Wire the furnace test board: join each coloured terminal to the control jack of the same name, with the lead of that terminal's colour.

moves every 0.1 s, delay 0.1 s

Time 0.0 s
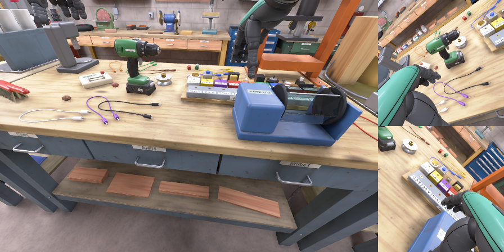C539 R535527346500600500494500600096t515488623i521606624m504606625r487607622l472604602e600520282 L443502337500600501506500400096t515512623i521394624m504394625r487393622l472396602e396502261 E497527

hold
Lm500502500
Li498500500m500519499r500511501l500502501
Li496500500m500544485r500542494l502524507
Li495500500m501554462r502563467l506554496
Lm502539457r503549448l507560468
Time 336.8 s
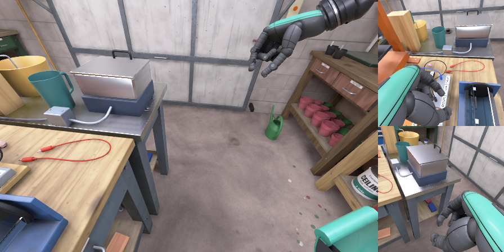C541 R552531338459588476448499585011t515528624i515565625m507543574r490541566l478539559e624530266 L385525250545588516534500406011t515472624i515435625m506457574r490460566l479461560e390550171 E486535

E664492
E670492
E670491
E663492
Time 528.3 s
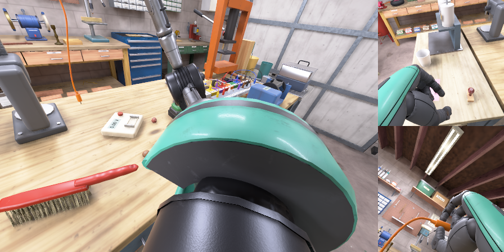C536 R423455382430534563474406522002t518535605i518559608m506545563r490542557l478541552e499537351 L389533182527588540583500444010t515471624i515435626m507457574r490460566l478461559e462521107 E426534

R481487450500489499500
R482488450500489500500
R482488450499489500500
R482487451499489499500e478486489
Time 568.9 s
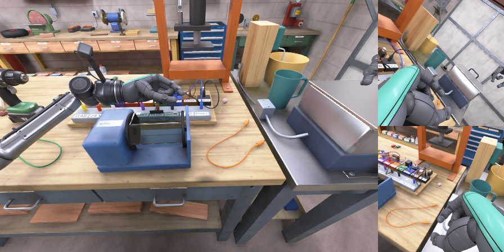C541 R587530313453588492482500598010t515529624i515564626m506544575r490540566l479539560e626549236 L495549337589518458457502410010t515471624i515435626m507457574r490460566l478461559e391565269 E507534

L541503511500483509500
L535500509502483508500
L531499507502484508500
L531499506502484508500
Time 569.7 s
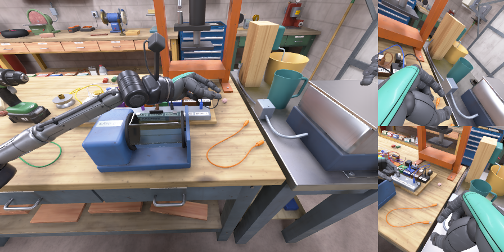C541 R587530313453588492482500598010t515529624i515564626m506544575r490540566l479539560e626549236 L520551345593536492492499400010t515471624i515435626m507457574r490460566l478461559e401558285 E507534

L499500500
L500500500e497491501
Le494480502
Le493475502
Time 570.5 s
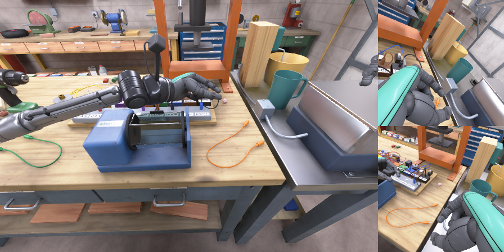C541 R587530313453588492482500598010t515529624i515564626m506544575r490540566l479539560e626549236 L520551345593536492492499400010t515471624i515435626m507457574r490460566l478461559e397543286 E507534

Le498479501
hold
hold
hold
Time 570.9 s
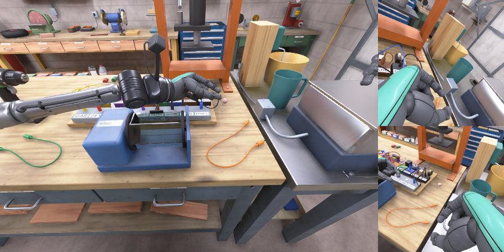C541 R587530313453588492482500598010t515529624i515564626m506544575r490540566l479539560e626549236 L520551345593536492491499400010t515471624i515435626m507457574r490460566l478461559e397538287 E507534

hold
L514500503500493505500
L529501507500486509500e531506524
L535501509500483509500e541503528
L534503509500482509500e545500527
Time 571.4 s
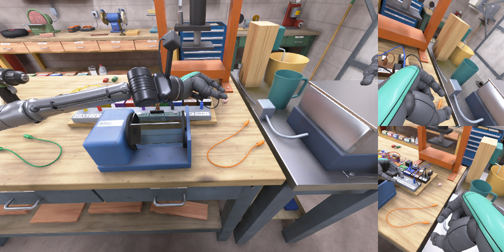C541 R587530313453588492482500598010t515529624i515564626m506544575r490540566l479539560e626549236 L526551347591542501501499400010t515471624i515435626m507457574r490460566l478461559e403540292 E507534

L530507509499482510500e546498524
L526511508498483510500e547497520
L523514507498483509500e548497516
L521519506497482509500e549498513
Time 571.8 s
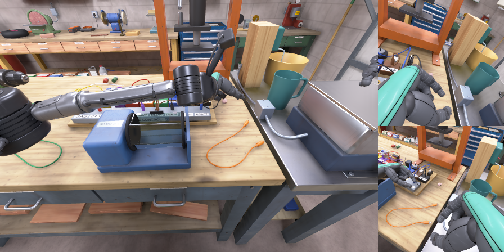C541 R587530313453588492482500598010t515529624i515564626m506544575r490540566l479539560e626549236 L539556352580556524529499404010t515471624i515435626m507457574r490460566l478461559e427539303 E507534

L517523506496483509500e546500509
L514526507496483509500e544502505
L510529507496483509500e542503502
L508532506495483508500
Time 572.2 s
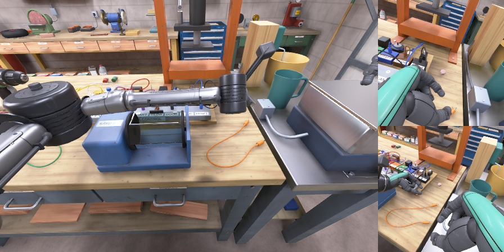C541 R587530313453588492482500598010t515529624i515564626m506544575r490540566l479539560e626549236 L546567356563567539553499415010t515471624i515435626m507457574r490460566l478461559e446539306 E507534

L507533505494484507500
L507531505494485507500
L506525504495488506500
L504517503497491504500
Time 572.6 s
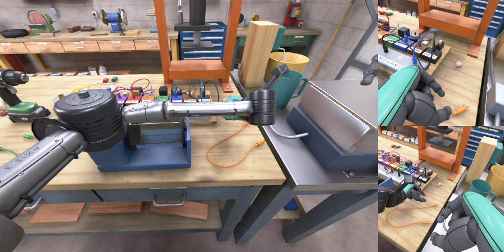C541 R587530313453588492482500598010t515529624i515564626m506544575r490540566l479539560e626549236 L548581358546576546571499430010t515471624i515435626m507457574r490460566l478461559e462544303 E507534

L501508501499495502500
L500502500
hold
hold
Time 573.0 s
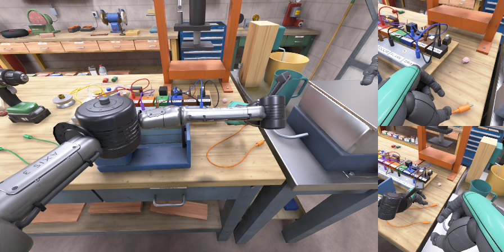C541 R587530313453588492482500598010t515529624i515564626m506544575r490540566l479539560e626549236 L549584359541578547575500434010t515471624i515435626m507457574r490460566l478461559e465545303 E507534

L507507507500499500500
L515515513501498501500
L520522516501498502500
L520523516502498502500
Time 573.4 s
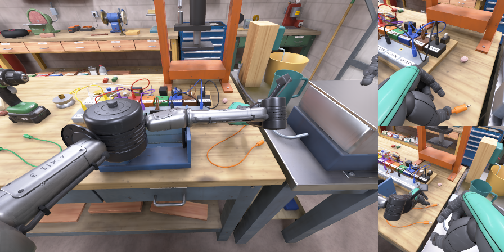C541 R587530313453588492482500598010t515529624i515564626m506544575r490540566l479539560e626549236 L552589363539579548577501436010t515471624i515435626m507457574r490460566l478461559e474547299 E507534

L514520511
L506516505501499500500
L501511502
L500508500
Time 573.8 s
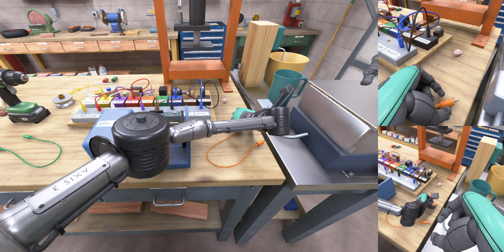C541 R587530313453588492482500598010t515529624i515564626m506544575r490540566l479539560e626549236 L557597367537578550578504437010t516471624i515435626m507457574r490460566l478461559e481550295 E507534

L500506500
Lt498500500
Lt497500500
Li499500499
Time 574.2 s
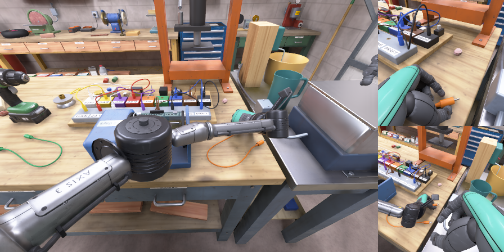C541 R587530313453588492482499598010t515529624i515564626m506544575r490540566l479539560e626549236 L557597367537578551578504437010t517471624i515435626m507457574r490460566l478461559e481550295 E507534

Lt497499501i500504500
Lt498497501i500505500
Lt498496500i500505500
Lt498494500i501507500
Lt498494500i501507500
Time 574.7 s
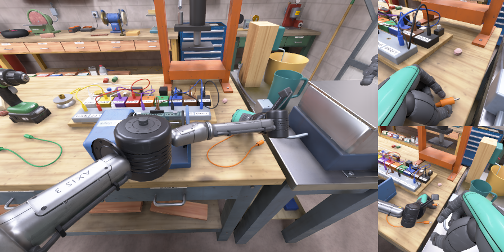C541 R587530313453588492482499598010t515529624i515564626m506544575r490540566l479539560e626549236 L557597367537578551578504437005t518468625i516439626m507457574r490460566l478461559e481550296 E507534

Lt497494499i500507499
Lt497497499i500506499
Lt498493497i501509497
Lt499488496i502512495m500500497r500500497l501499498
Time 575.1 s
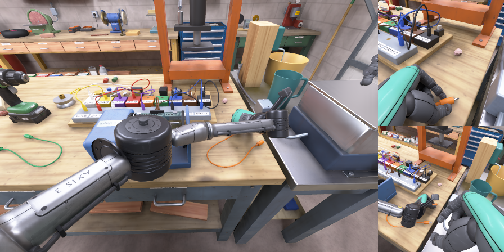C541 R587530313453588492482499598010t515529624i515564626m506544575r490540566l479539560e626549236 L557597367537578551578504438002t518467625i516442627m507457574r490460566l478461559e481550295 E507534

Lt499486496i502514495
L502504499m500500497r500500497l501499497
L502499499m500500497r500500497
L501494500t499488496m500500497l500500498
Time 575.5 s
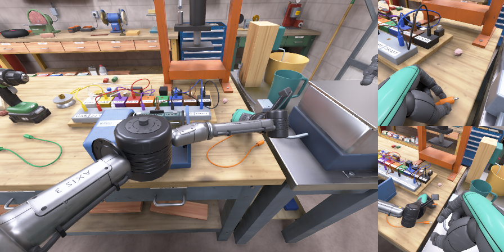C541 R587530313453588492482500598010t515529624i515564626m506544575r490540566l479539560e626549236 L557597367537578551578504438000t517465625i516442626m507457570r490460562l479460556e481550295 E507534

L501489500m500500497r500500497l500500498
L500485500t500491497i502510496m500500497l500500498
L499485499t500494498i501507497m500500497r500499497l500499498
L499488499i501507498m500499498r500499499
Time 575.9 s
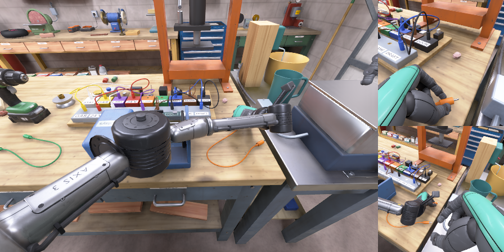C541 R587530313453588492482500598010t515529624i515564626m506544575r490540566l479539560e626549236 L557592367537578550578504437001t516466625i516443626m507456567r490460559l478460554e481549296 E507534

L500493500m500499500r500499500
Lm500500501
hold
hold
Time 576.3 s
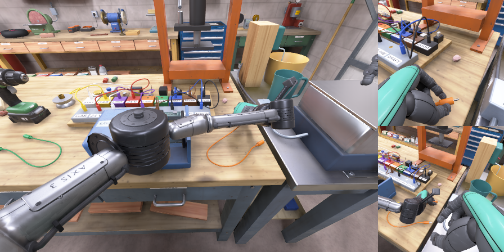C541 R587530313453588492482500598010t515529624i515564626m506544575r490540566l479539560e626549236 L557590367537578550578504437002t516466625i516443626m507456566r490459559l478459553e480547296 E507534

hold
L498494501497503502500
L496487502494506505500
L493480503492509507500
L492477502491511509500
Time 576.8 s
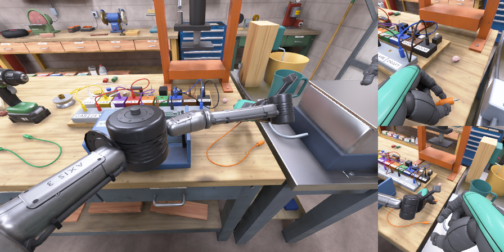C541 R587530313453588492482500598010t515529624i515564626m506544575r490540566l479539560e626549236 L556587367536583543574503433002t516466625i516443626m507456566r490459559l478459553e478544298 E507534

L491476503490511511500
L490477504490512512500
L489478504491512512500e498478502
L488480504492512513500e499476501
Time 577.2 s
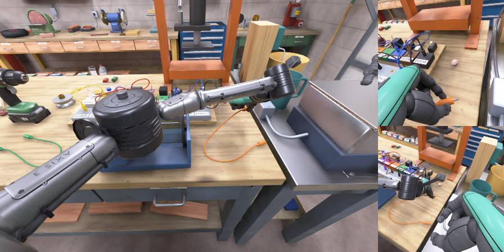C541 R587530313453588492482500598010t515529624i515564626m506544575r490540566l479539560e626549236 L551577368527593525561504421002t516466625i516443626m507456566r490459559l478459553e476536299 E507534

L486481504492512513500t501493498i501507498l501501501
L485483503492512513500
L484483504493512514500
L482486504494512515500
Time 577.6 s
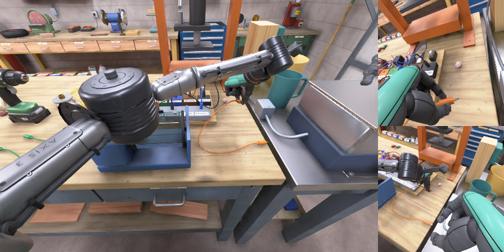C541 R587530313453588492482500598010t515529624i515564626m506544575r490540566l479539560e626549236 L545569369511599510545504411002t517466625i516442626m507456566r490459559l479460554e476529299 E507534

L481488504495512514500
L479490504495512514500
L478492504496512515500
L477494503497511515500
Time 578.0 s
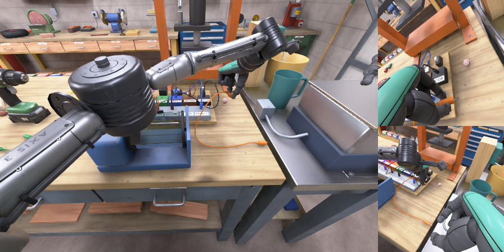C541 R587530313453588492482500598010t515529624i515564626m506544575r490540566l479539560e626549236 L535564371490600502527504404002t517466625i516442626m507456566r490459559l479460554e474526300 E507534

L477495504498511515500
L478496504498511515500
L479498504498511514500
L480499504499511514500
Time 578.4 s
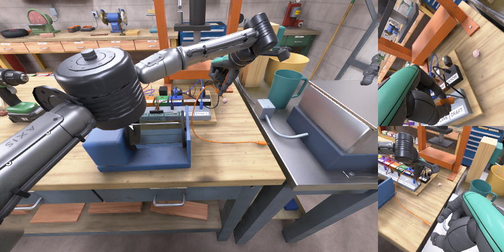C541 R587530313453588492482500598010t515529624i515564626m506544575r490540566l479539560e626549236 L525562372469595502510505401002t517466625i516442626m507456566r490459559l479460554e469525301 E507534

L479500505500511514500
L479501505501510514500
L480503505501510513500
L481504506501510513500
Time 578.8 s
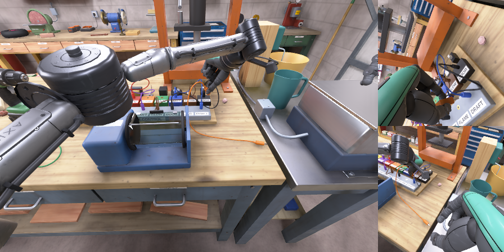C541 R587530313453588492482500598010t515529624i515564626m506544575r490540566l479539560e626549236 L515562375450586508493506400002t517466625i516442626m507456566r490459559l479460554e462524303 E507534

L481505506502510513500
L481506506502509512500
L481506506503509512500
L481506506503510512500
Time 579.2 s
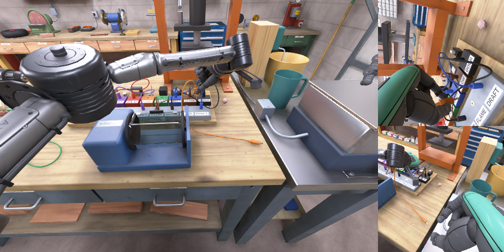C541 R587530313453588492482500598010t515529624i515564626m506544575r490540566l479539560e626549236 L508564377438577517479505402002t517466625i516442626m507456566r490459559l479460554e457524304 E507534

L481508506503509511500
L483511505504508510500e484500501
L489518503503506507500e491502501
L495522501
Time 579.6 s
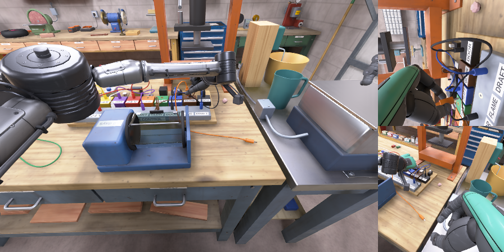C541 R587530313453588492482500598010t515529624i515564626m506544575r490540566l479539560e626549236 L499568381429563531464506407002t517466625i516442626m507456566r490459559l479460554e449525305 E507534

L498524500500501501500
L500521500
L500512500
hold
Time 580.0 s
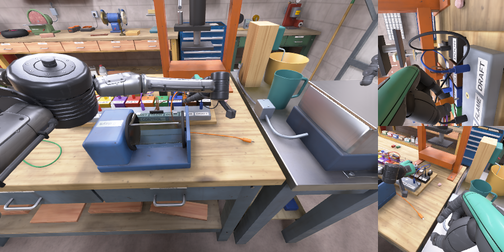C541 R587530313453588492482500598010t515529624i515564626m506544575r490540566l479539560e626549236 L498578381428561533462505408002t517466625i516442626m507456566r490459559l479460554e449529305 E507534

hold
hold
L503500498499500501500
L506500497498500503500
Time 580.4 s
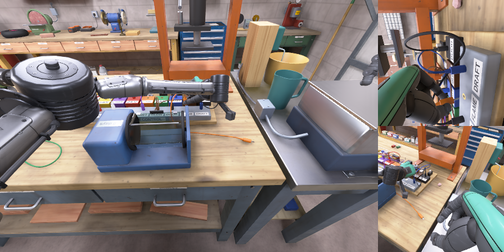C541 R587530313453588492482500598010t515529624i515564626m506544575r490540566l479539560e626549236 L498578381428561533462505408002t517466625i516442626m507456566r490459559l479460554e449529306 E507534

L506501497
L503503498
Lt498494498
hold
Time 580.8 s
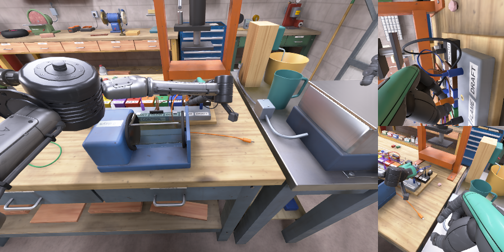C541 R587530313453588492482500598010t515529624i515564626m506544575r490540566l479539560e626549236 L500578380426560532462503407002t517466625i516442626m507456566r490459559l479460554e451530305 E507534

hold
L500500500
hold
hold
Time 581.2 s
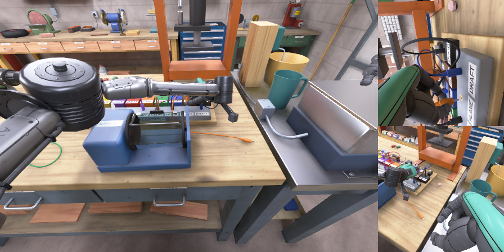C541 R587530313453588492482500598010t515529624i515564626m506544575r490540566l479539560e626549236 L500579380427560532462503407002t516466624i516442626m507456566r490459559l479460554e451530305 E507534

hold
L501501500
L502502501
L501504501
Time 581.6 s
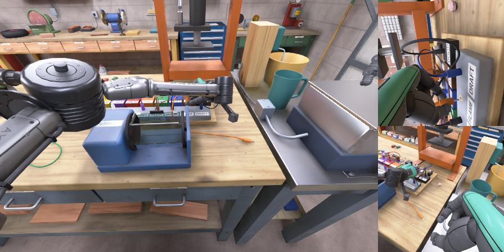C541 R587530313453588492482500598010t515529624i515564626m506544575r490540566l479539560e626549236 L500579381427560532462503407002t516466624i516442626m507456566r490459559l479460554e452530305 E507534

L500505500t500492498i502509497
L500504500t500491498i502510497m500500499l500499499
Lt500490497i502511496m500499498r500499498
L499502500499500501500t500489497i501512496l500499498
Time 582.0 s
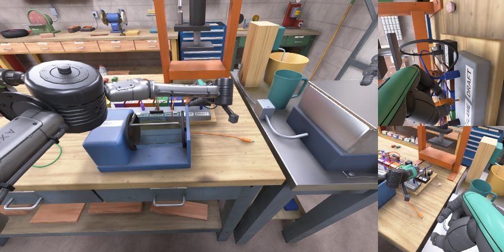C541 R587530313453588492482500598010t515529624i515564626m506544575r490540566l479539560e626549236 L501580381427560532462503407001t516466625i516443626m507456566r490459559l478459553e452531306 E507534

Lt501488496i502513495m500499498r500499498
Lt500487496i502514495
Lr500499499
L500501499m500500499l500500499
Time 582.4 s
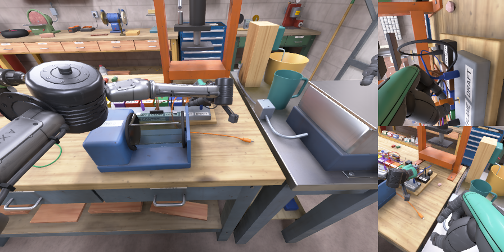C541 R587530313453588492482500598010t515529624i515564626m506544575r490540566l479539560e626549236 L501580381427560531462503407002t515465624i516443626m507455564r490457557l478459552e452531306 E507534

L500499499
L499498499
L500499498
hold
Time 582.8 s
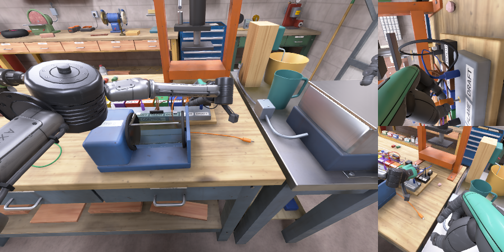C541 R587530313453588492482500598010t515529624i515564626m506544575r490540566l479539560e626549236 L501580380426560531462502407002t515465624i516443626m507455563r490457556l478459551e452531305 E507534

L501500498
L500501499
L500502500
L500503500
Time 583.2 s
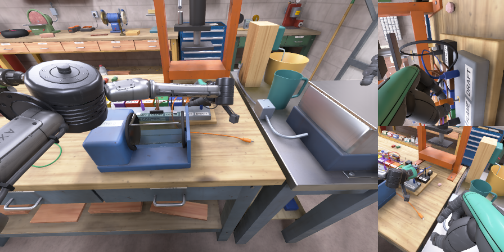C541 R587530313453588492482500598010t515529624i515564626m506544575r490540566l479539560e626549236 L501580380426560531462502407002t515465624i516443626m507455563r490457556l478459551e452531305 E507534

hold
hold
hold
L499501499t502480493i504520492m500501501l501500501
L498502498t503472488i506528486
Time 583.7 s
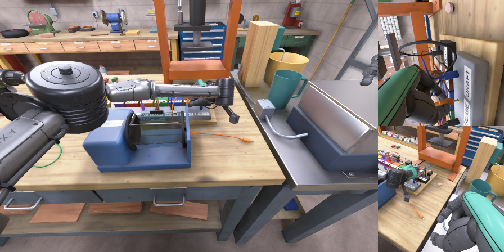C541 R587530313453588492482500598010t515529624i515564626m506544575r490540566l479539560e626549236 L501580380427560531462502407001t515465624i516443626m507455563r490457556l478459551e452531306 E507534

L498504498t503472488i503529485
L498506498t505473488m500500499
L498508498l500500499
L497508499500500501500t507472488i505528486
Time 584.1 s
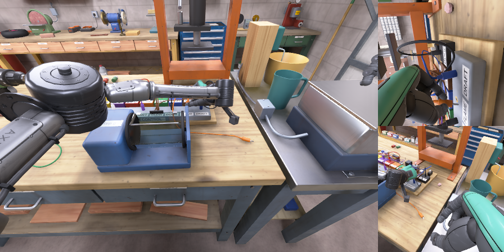C541 R587530313453588492482500598010t515529624i515564626m506544575r490540566l479539560e626549236 L501581379427560532462503407000t511464624i517445626m507455563r490457556l479459551e452531306 E507534

L497509499
L496511499
L495513499
L495514498
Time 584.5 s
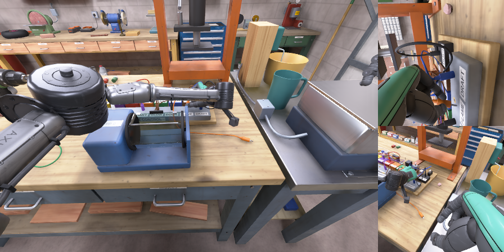C541 R587530313453588492482499598010t515529624i515564626m506544575r490540566l479539560e626549236 L501582379427560532462504407000t508462623i516444626m507455563r490457556l478459551e452532306 E507534

L495513499
L495514499e500502500
L495514499t512477491i505524488
Lt509488495i502511494m500500501l500500501
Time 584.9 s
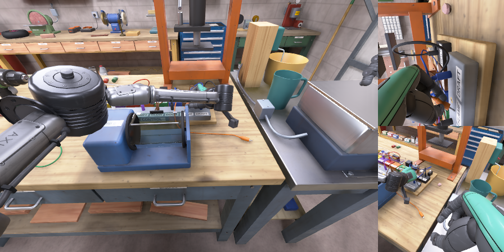C541 R587530313453588492482499598010t515529624i515564626m506544575r490540566l479539560e626549236 L501584379427561532463505407000t508454620i518455622m507455563r490457556l478459551e452533306 E507534

L499499503
L500495503t508491496i501506497
L501492503t508490496i501507497
L501490503t508489495i501509495
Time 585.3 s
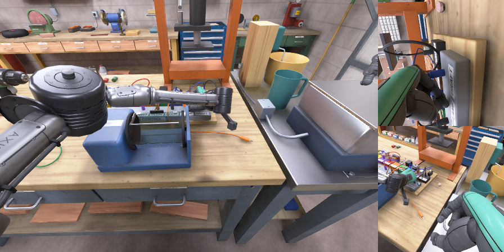C541 R587530313453588492482499598010t515529624i515564626m506544575r490540566l479539560e626549236 L500585379426560532462502408000t509450619i519461619m507455564r490457556l478459551e452532306 E507534

L501493502t508487495i502510494
Lt508487494i502511493m500500499
hold
Lt508487494i502510494l500500499
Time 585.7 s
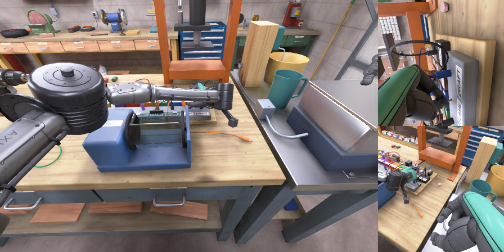C541 R587530313453588492482500598010t515529624i515564626m506544575r490540566l479539560e626549236 L501583379426560532462502407000t509449619i519462619m507455563r490457556l478459551e452532305 E507534

hold
Lt507495498i500502499m500500502r500501501l501500501
Lt506510503i498486504m500501507r500502506l501501503
Lt504520505i497476506l501502507
Lt504520505i496476505m499501508l500501504
Li496473506m499500506r500500502
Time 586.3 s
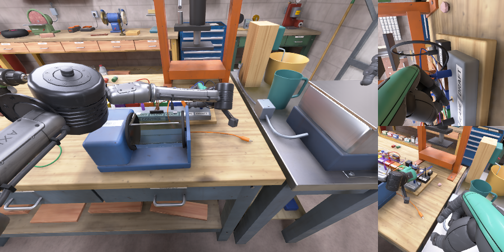C541 R587530313453588492482500598010t515529624i515564626m506544575r490540566l479539560e626549236 L501583379426560532462502407000t508458621i518453621m507457569r490459562l479460556e452532306 E507534

Lt504507502i495480503m500500502r500500502l500500502
L501499503i496485501m500500501
Li497489500r500500502
Li498493500m500500501l500500501
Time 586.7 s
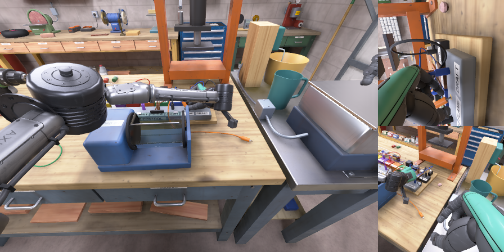C541 R587530313453588492482499598010t515529624i515564626m506544575r490540566l479539560e626549236 L500583379426559532462502408012t514470624i514431626m506457574r490459564l478460558e452532306 E507534

L501498502500499499500i498496500r500501501
L500496503498499494500i498498500r500501501l501500501
L498493503497499489500i499500500
L496491503496499485500i499501500
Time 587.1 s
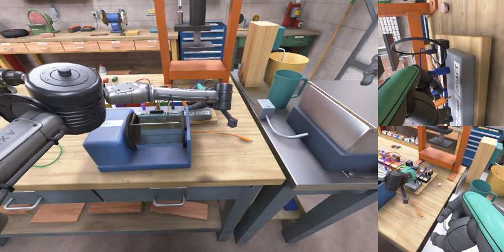C541 R587530313453588492482499598010t515529624i515564626m506544575r490540566l479539560e626549236 L500583380430564531462503408013t515470625i514429626m506457574r490460566l479461559e449531306 E507534

L494493502494500483500i499503500
L493493502494500483500i500506500e474497498
L493492502494500483500i501506499e474497497
L493492502494501483500e475499497
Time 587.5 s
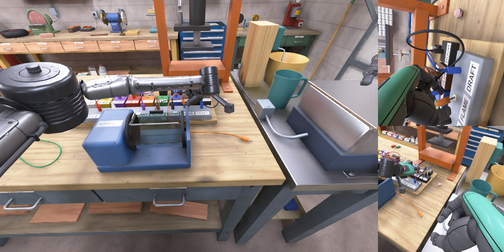C541 R587530313453588491482500598010t515529624i515564626m506544575r490540566l479539560e626549236 L499581380447581526462505407011t515470625i515433626m506457574r490460566l479461559e438530305 E507534

L493493502495501483500
L493492502495501483500
L493493502495501483500
L494494502495501485500
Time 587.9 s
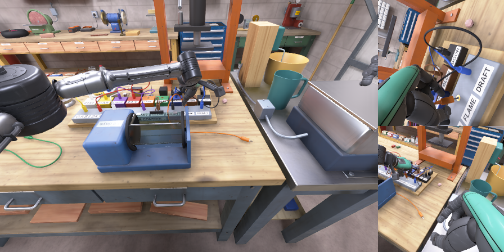C541 R587530313453588492482500598010t515529624i515564626m506544575r490540566l479539560e626549236 L496578381470594519463507408009t515470625i515435625m506457574r490460566l479461559e427532303 E507534

L495495502496501488500
L497497501498500493500
hold
hold
